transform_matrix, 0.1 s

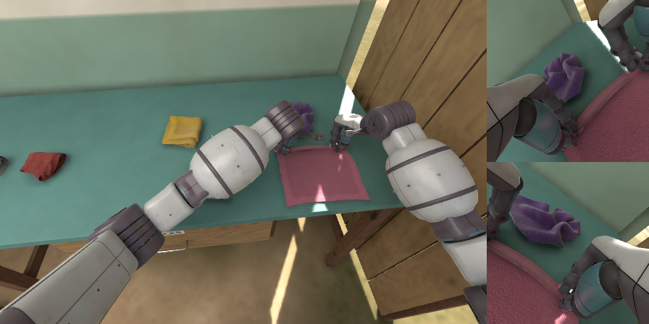R 721 -397 822, 1 -1 -100, 100 5 1, 0, tips 21 45 154, 29 65 155, 6 64 155. L 725 -210 823, 0 -1 -100, -95 30 -1, 0, tips 22 -47 154, 32 -66 156, 5 -64 155. Base. Head -6 52. Camera 182 -7 1451, 62 -6 -78, -10 -99 0
right matrix: -0.050 0.999 0.010 0.721 0.999 0.050 -0.006 -0.397 -0.006 0.009 -1.000 0.822; gripper: 0.000; thumb: 0.021 0.045 0.154; index: 0.029 0.065 0.155; middle: 0.006 0.064 0.155
left matrix: -0.301 -0.954 0.003 0.725 -0.954 0.301 -0.010 -0.210 0.009 -0.006 -1.000 0.823; gripper: 0.000; thumb: 0.022 -0.047 0.154; index: 0.032 -0.066 0.156; middle: 0.005 -0.064 0.155
base: 0.000 0.000 0.000
head: -0.101 0.901

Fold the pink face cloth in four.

right matrix: -0.050 0.999 0.012 0.720 0.999 0.050 -0.008 -0.399 -0.009 0.011 -1.000 0.821; thumb: 0.024 0.068 0.146; index: 0.029 0.050 0.149; middle: 0.006 0.057 0.151
left matrix: -0.300 -0.954 0.005 0.725 -0.954 0.300 -0.008 -0.209 0.006 -0.007 -1.000 0.821; gripper: 0.001; thumb: 0.024 -0.071 0.145; index: 0.029 -0.049 0.149; middle: 0.006 -0.056 0.151
head: -0.100 0.900
